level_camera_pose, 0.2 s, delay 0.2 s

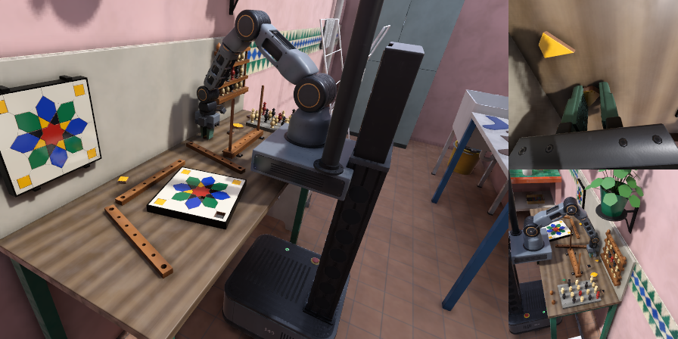R -158 542 1218, 0 100 0, 91 0 -42, 19. Base. Camera 561, 5 50 87, 100 -10 0
R460636555500600500591500458019 B500500500

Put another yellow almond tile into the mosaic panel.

R461629541500600500595500468000
